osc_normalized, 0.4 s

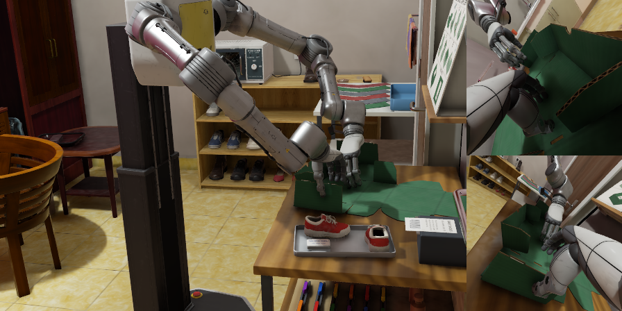R 565 -103 75, 4 19 -98, 17 97 20, 73, tips 11 5 133, 25 94 136, 7 94 135, -11 94 131. L 595 94 19, 26 -6 -96, 3 100 -5, 48, tips 13 -19 133, 25 -84 135, 6 -82 135, -11 -84 131. Base. Camera 1005 -1644 673, -41 86 -30, 91 42 -5

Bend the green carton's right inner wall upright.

[0.017, 0.280, -0.186, -0.067, 0.017, 0.004, -0.06, 0.002, 0.010, 0.006, 0.000, 0.000, 0.000, 0.000, 0.000, 0.000, 0.000, 0.000, 0.000, 0.001, 0.005, -0.001, 0.000, 0.000, 0.000, 0.37, 0.000, 0.000, 0.000, 0.000, 0.000, 0.000, 0.000, 0.000, 0.000, 0.000, 0.000, 0.000, 0.000, 0.000, 0.000]
